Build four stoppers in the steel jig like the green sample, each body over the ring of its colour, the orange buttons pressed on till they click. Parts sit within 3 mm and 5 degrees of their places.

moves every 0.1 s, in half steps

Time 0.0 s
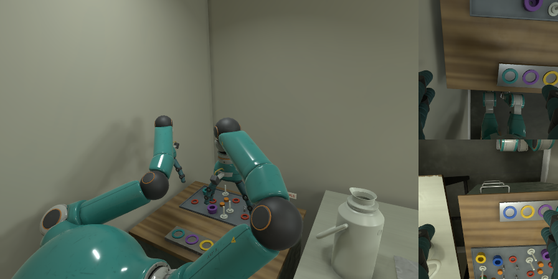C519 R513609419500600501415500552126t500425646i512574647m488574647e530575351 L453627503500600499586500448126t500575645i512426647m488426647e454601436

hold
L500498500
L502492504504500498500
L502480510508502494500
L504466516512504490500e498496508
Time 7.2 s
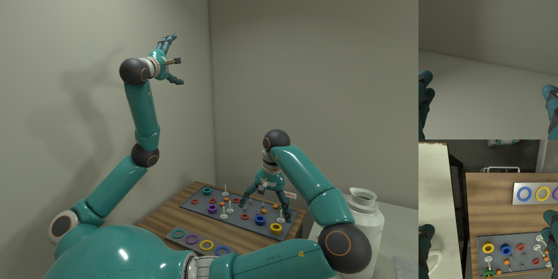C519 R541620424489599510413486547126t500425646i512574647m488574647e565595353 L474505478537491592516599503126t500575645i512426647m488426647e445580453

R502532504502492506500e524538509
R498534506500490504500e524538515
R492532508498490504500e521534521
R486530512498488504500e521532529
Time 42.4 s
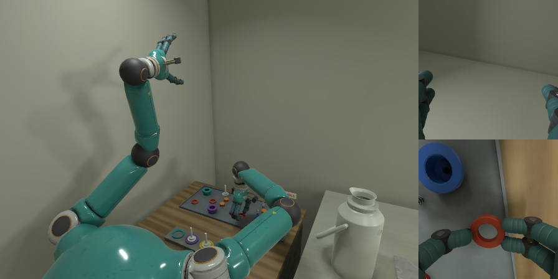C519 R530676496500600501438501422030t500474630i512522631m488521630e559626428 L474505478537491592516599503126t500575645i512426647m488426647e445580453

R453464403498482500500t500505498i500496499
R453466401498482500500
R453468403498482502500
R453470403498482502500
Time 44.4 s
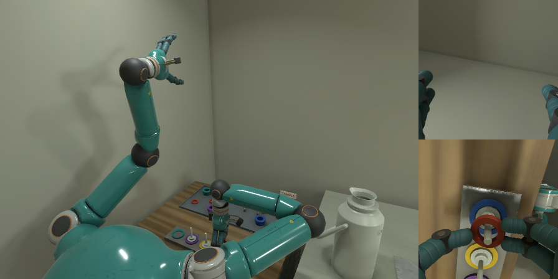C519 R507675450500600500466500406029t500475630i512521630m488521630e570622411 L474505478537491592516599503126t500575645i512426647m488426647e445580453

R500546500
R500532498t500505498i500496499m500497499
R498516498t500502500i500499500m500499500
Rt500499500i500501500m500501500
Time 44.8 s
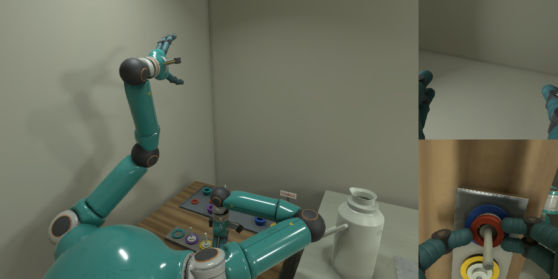C519 R507680450500600500466500406029t500474630i512521630m488521630e570625411 L474505478537491592516599503126t500575645i512426647m488426647e445580453

R500498500t500498500i500503500m500503500
R500496500t500496499i500504500m500504500
R500486502t500495500i500505500m500505500e500484498
R500478502t500507499i500496500m500496500e498482500
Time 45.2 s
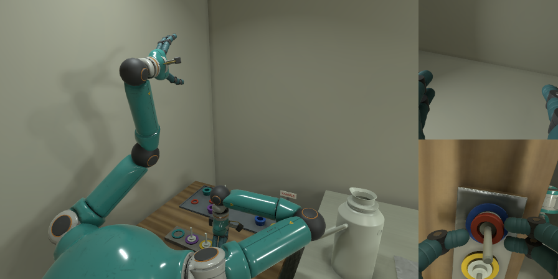C519 R507678451500600500466500406038t500470630i512525630m488525630e570624411 L474505478537491592516599503126t500575645i512426647m488426647e445580453

R502482500t500509500i500495500m500495500
Ri500495500m500495500
Rt500504500i500495500m500496500
hold
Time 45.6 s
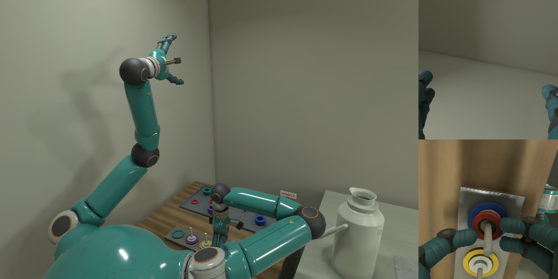C519 R507677450500600500466500406022t500480630i512519630m488519630e570623410 L474505478537491592516599503126t500575645i512426647m488426647e445580453

R500504502t500501500
R500508502t500499499i500499500
R500512500t500501498i500498499m500497499
R500516498t500500499i500499500m500499500
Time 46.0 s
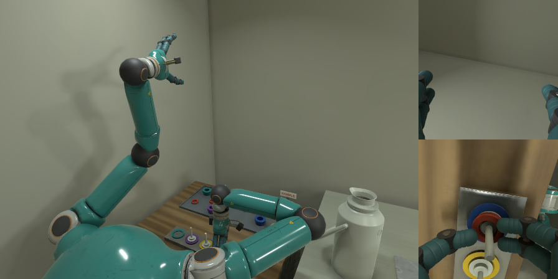C519 R507678451500600500466500406019t500480628i512517630m488517630e570623411 L474505478537491592516599503126t500575645i512426647m488426647e445580453

R498518498t500502499i500498499m500498499
R500520500t500501501i500501501m500501501
R500518500
R500518500t500500502i500502502m500502502
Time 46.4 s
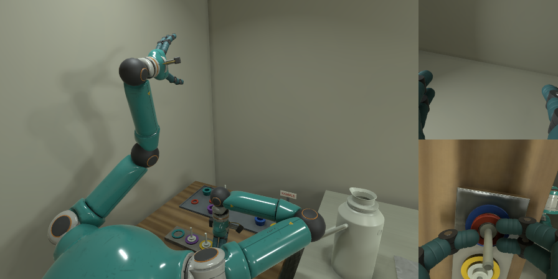C519 R507680451500600501466501406017t500482628i512516629m488516629e570625411 L473505478537491592516599503126t500575645i512426647m488426647e445580453

R500518500m500503503
Rt500499503i500502503
Ri500502503
Rt500499504i500503504m500503504
R500516498t500495504i500506504m500507504
R500504498t500494504i500507504m500508504
R500488498t500493504i500507504
R500468498t500494503i500507503m500507503
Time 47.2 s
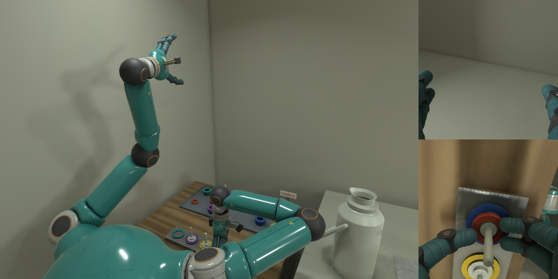C519 R507679451500600500466500406026t500478631i512521632m488522632e570624411 L474505479537491592516599503126t500575645i512426647m488426647e445580453

R502448500t500496500i500504500m500504500
R504430506500498500500t500491499i500508498m500508498
R510420516
R527434541500496500500t500494499m500505498e494472502
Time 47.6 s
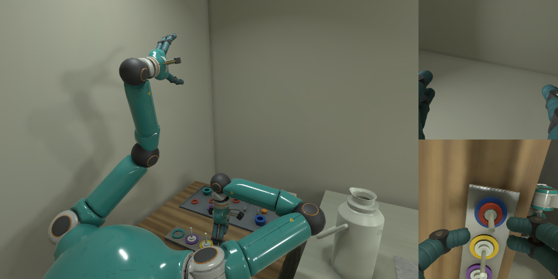C519 R508665452500600500466500406042t500470631i512529631m488529631e570618411 L474505478537491592516599503126t500575645i512426647m488426647e445580453

R544456565500494500500t500498498e496484504
R554474580500494500500
R556484584500494498500
R556492582500494498500
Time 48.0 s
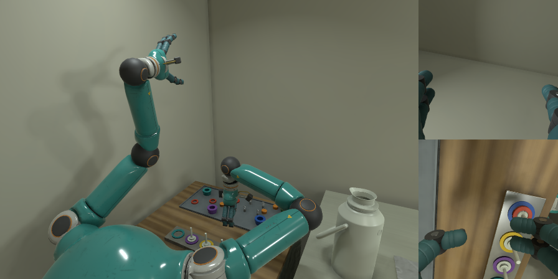C519 R519658467500600500471499404045t500468629i512531631m488531630e568617414 L474505478537491592516599503126t500575645i512426647m488426647e445580453

R558496584502494498500
R558500584502494500500
R558504584502496500500
R557506586502496498500
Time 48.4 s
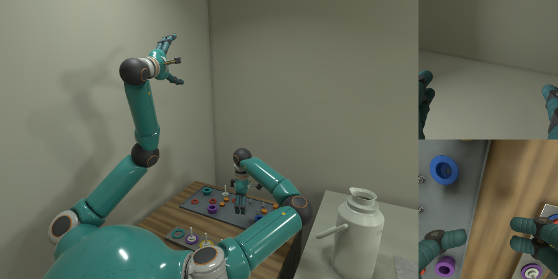C519 R530657483499600500474499403046t500468629i512531631m488531630e564619421 L474505478537491592516599503126t500575645i512426647m488426647e445580453

R556508584502494498500
R556514584502494498500
R556518584502494498500
R552524580502494498500
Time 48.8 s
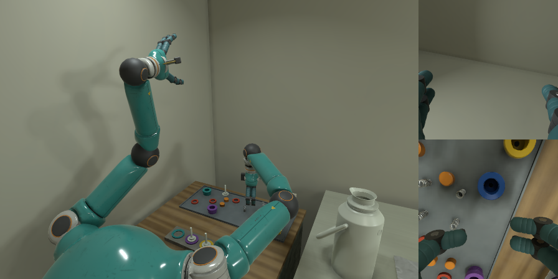C519 R544660503499600500479499402046t500468629i512531631m488531630e556620431 L474505478537491592516599503126t500575645i512426647m488426647e445580453

R546530571502494498500
R534534551502496498500
R521534531502496498500
R510522514
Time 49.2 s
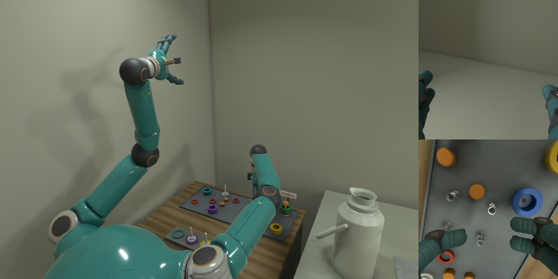C519 R552666513499600500482500402046t500468629i512531631m488531630e546622440 L474505478537491592516599503126t500575645i512426647m488426647e445580453

R502508506
hold
hold
B500500501
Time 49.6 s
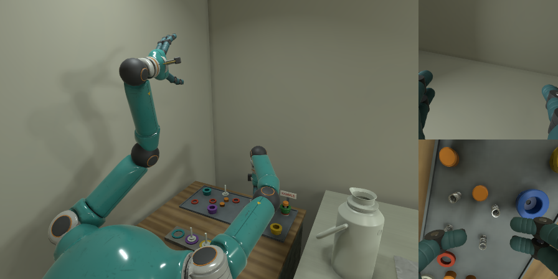C519 R552667514500600500483500402046t500468629i512531631m488531630e546622441 L474505478537491592516599503126t500575645i512426647m488426647e445580453

B502496511
B506489528
B510481545
B513477556
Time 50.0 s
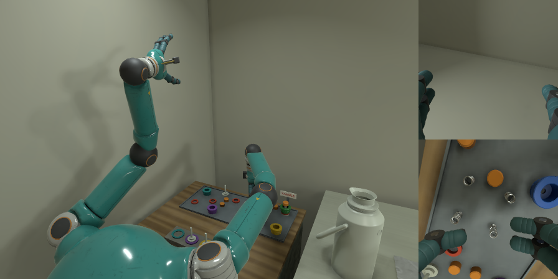C519 R546667523500600501490500401046t500468629i512531631m488531630e545622449 L470505481530491595516599504126t500575645i512426647m488426647e443580454

B514476560
B512478554
B509483542
B505490524
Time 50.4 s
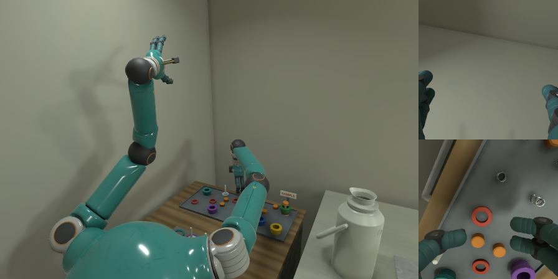C519 R532668540500600500505500400046t500468629i512531631m488531630e541622468 L464505488516491598515599507126t500575645i512426647m488426647e441580456

hold
hold
hold
hold
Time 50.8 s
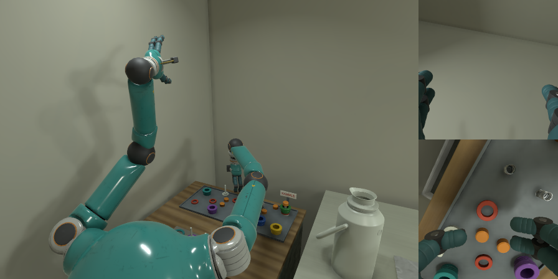C519 R529667542500600500507500400046t500468629i512531631m488531630e541622469 L462505488513491599515599507126t500575645i512426647m488426647e441580456

hold
hold
hold
R498526502
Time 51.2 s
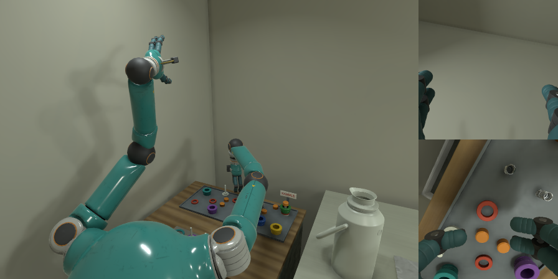C519 R529668542500600501507501400046t500468629i512531631m488531630e541622469 L462505488513491599515599507126t500575645i512426647m488426647e441580456

R496554504
R496568502
R498564500500502500500
R500550500
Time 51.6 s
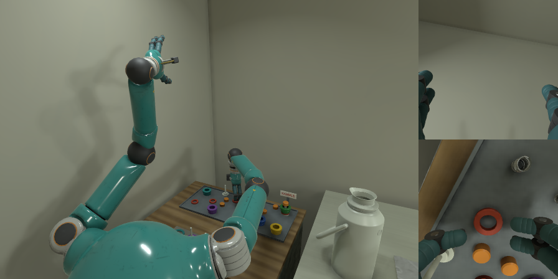C519 R529681543500600500506500400046t500468629i512531631m488531630e542628469 L462505488513491599515599507126t500575645i512426647m488426647e441580456

R500538500t500506500i500495499m500496500
R500524500t500507500m500495500
R500516500i500495499
R500508500i500495500m500495500
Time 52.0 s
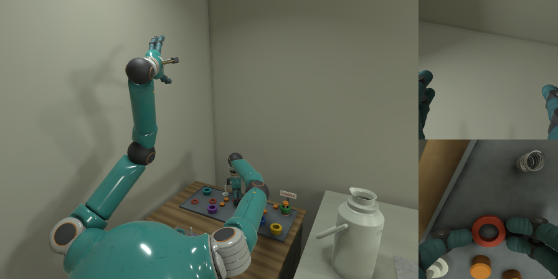C519 R529686543500600500506500400035t500475629i512526630m488527630e543632469 L462505488513491599515599507126t500575645i512426647m488426647e441580456

Rt500502500i500495500m500495500
Rm500495500
Rt500498500i500501500m500501500
Rt500500499i500499499m500499499
Rt500501499
Rt500503499i500497499m500497499
hold
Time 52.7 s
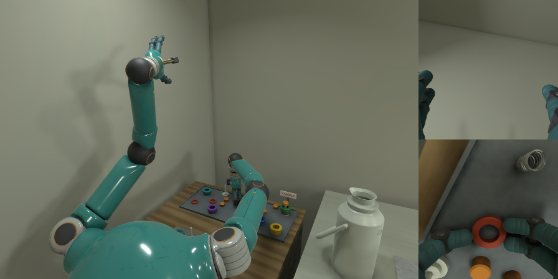C519 R529686543500600500506500400032t500475629i512524630m488524630e543632469 L462505488513491599515599507126t500575645i512426647m488426647e441580456

Ri500497500
R500496500m500497500
R500488498
R496476490t500503499i500497499
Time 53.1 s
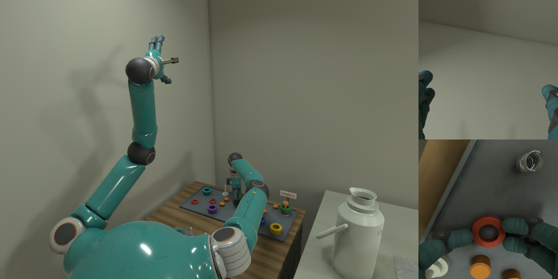C519 R529685543500600500506500400031t500475629i512523630m488523630e543631469 L462505488513491599515599507126t500575645i512426647m488426647e441580456

R489464478t500504499i500496499m500496499
R477464451
R468468427t500506498m500495498
R465474413
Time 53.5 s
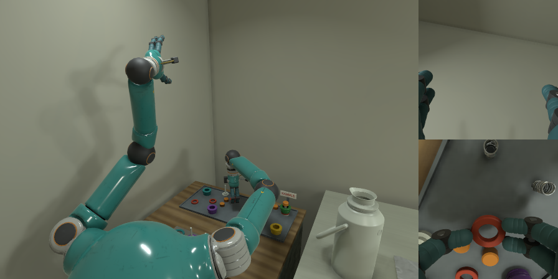C519 R525679535500600501506501400031t500475629i512522630m488523631e553629464 L462505488513491599515599507126t500575645i512426647m488426647e441580456

R463474411
R461478409
R461478409
R461480409
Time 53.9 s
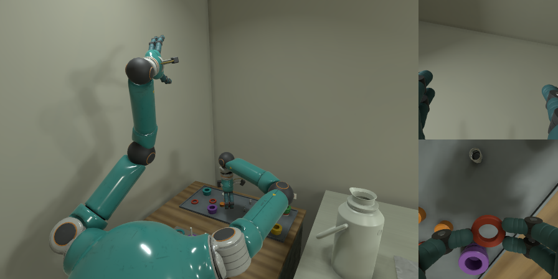C519 R516673514500600501506501400030t500475630i512522631m488523631e563627456 L462505488514491599515599507126t500575645i512426647m488426647e441580456

R461480409
R461480409
R461480409
R459482409e510484488
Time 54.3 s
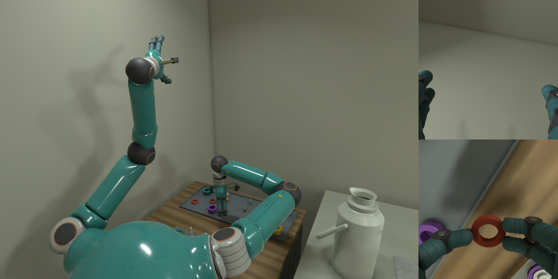C519 R507669494500600501506501400030t500475630i512522631m488523631e568625452 L462505488513491599515599507126t500575645i512426647m488426647e441580456

R459484409e506484492
R461484411e502484496
R461484411e496486502
R461486413e490484508
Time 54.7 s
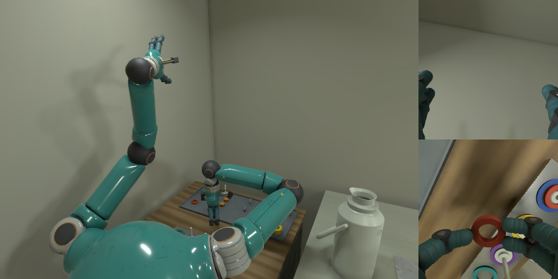C519 R498665475500600501506501400030t500475630i512522631m488523631e568621451 L462505488513491599515599507126t500575645i512426647m488426647e441580456

R462490419e486486512
R472496435e486490512
R481500455e490492508
R491504476
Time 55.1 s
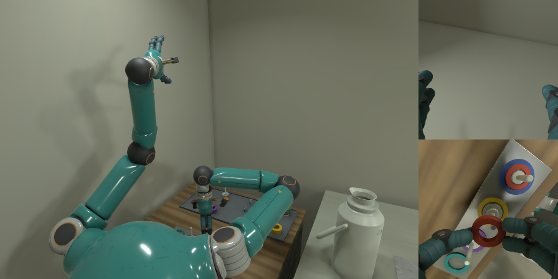C519 R492664461500600501506501400030t500475630i512522631m488523631e565618453 L462505488513491599515599507126t500575645i512426647m488426647e441580456

hold
Ri500495498
R500500502498500500500
hold
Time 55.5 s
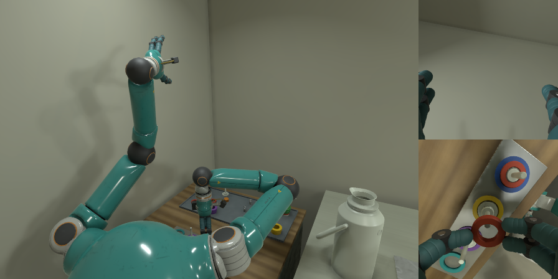C519 R492664460500600500506500400030t500475630i512522631m488523631e565618453 L462505488513491599515599507126t500575645i512426647m488426647e441580456

hold
R498508500t500508497i500494498m500494498
R498518502500500502500t500514494i500489496m500489496
R498530502t500519490i500485493m500485493
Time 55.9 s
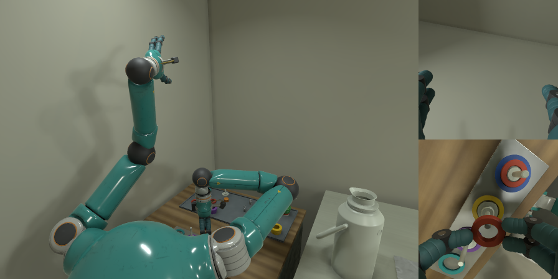C519 R491666460500600500506500400030t500475630i512522631m488523631e565620454 L462505488513491599515599507126t500575645i512426647m488426647e441580456

R500538500
R500548500t500519489i500484492m500484493
R500552500
R500546500
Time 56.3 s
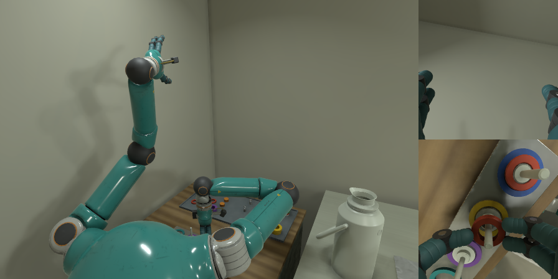C519 R491676460500600500506500400030t500475630i512522631m488523631e566625454 L462505488513491599515599507126t500575645i512426647m488426647e441580456

R498534498
R498528498
R498526500
R498520500
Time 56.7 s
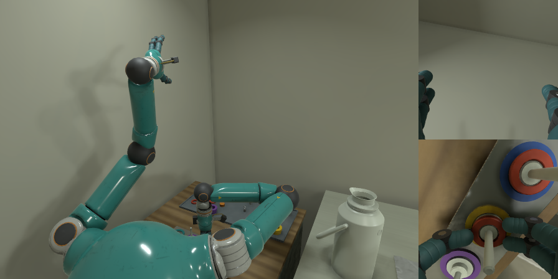C519 R491681460499600500506500400030t500475629i512523631m488523631e566629454 L462505488513491599515599507126t500575645i512426647m488426647e441580456

R500518498
hold
hold
R498504500t500514494i500489497m500488496
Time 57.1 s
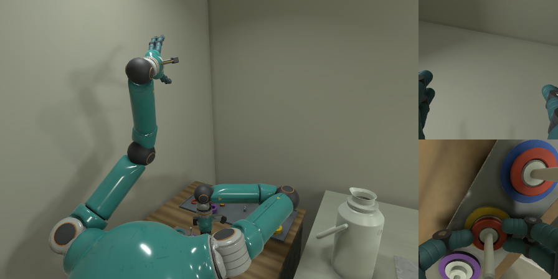C519 R491682460499600501506501400028t500476628i512521629m488522630e566629454 L462505488513491599515599507126t500575645i512426647m488426647e441580456

R498500500t500505498i500496499m500496499
Rt500499500i500501500m500501500
R498496500t500498500i500502500m500502500
R500472500t500497500i500503500m500503500
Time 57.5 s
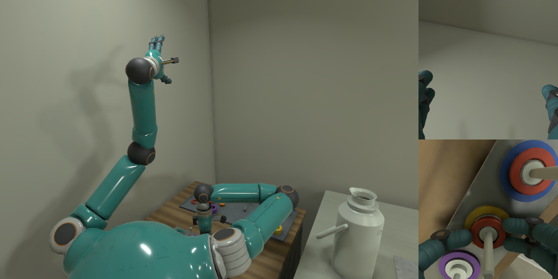C519 R491681460499600500506500400032t500474628i512523630m488524630e566629454 L462505488513491599515599507126t500575645i512426647m488426647e441580456

R500446502t500501500i500499500m500499500
R502424514500506500500t500496500i500505500m500505500e496452498
R503420532500514500500t500495500i500506500m500506500e492448498
R504436562500520500500t500494501i500507501
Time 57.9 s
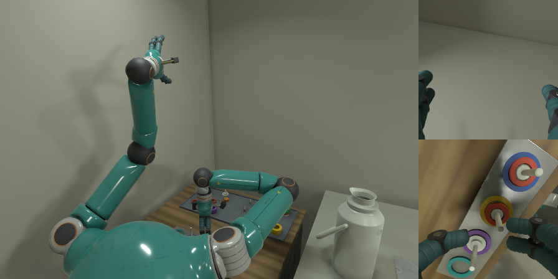C519 R492665465499600500499500400041t500470628i512528630m488528630e565620454 L462505488513491599515599507126t500575645i512426647m488426647e441580456

R505464588500524500500m500504500
R507486600500524500500
R507496604500524498500
R507504604502526498500
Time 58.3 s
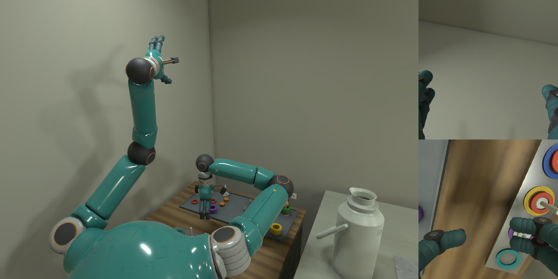C519 R493662484499600499484499401046t500468629i512531631m488531630e561620457 L462505488513491599515599507126t500575645i512426647m488426647e441580456

R507510604502526500500
R507514602502524500500
R507518604502524500500
R507520604502524500500
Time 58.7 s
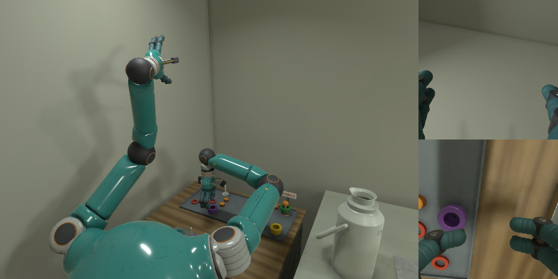C519 R495665509499600499463499407046t500468629i512531631m488531630e554622463 L462505488513491599515599507126t500575645i512426647m488426647e441580456

R507522604502524500500
R505524602502526498500
R505528602502526498500
R505530598502524500500
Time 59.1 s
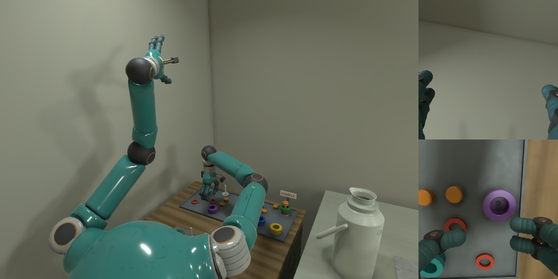C519 R497671530499600499446498416046t500468629i512531631m488531630e541624470 L462505488513491599515599507126t500575645i512426647m488426647e441580456

R505530590504524500500
R504526570504522498500
R503522550502518498500
R499514526
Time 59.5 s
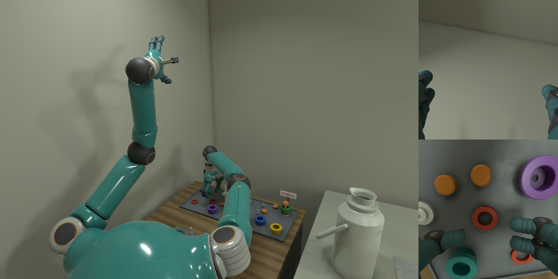C519 R498675543499600499435499424046t500468629i512531631m488531630e526626474 L462505488513491599515599507126t500575645i512426647m488426647e441580456

hold
hold
R500500500502500500500
hold
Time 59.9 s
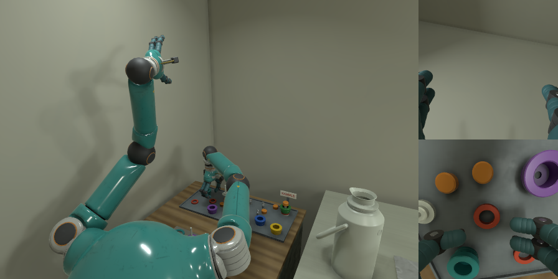C519 R498676544500600500435500424046t500468629i512531631m488531630e525626474 L462505488513491599515599507126t500575645i512426647m488426647e441580456

hold
R502510502
R504520502500502500500
R504526500
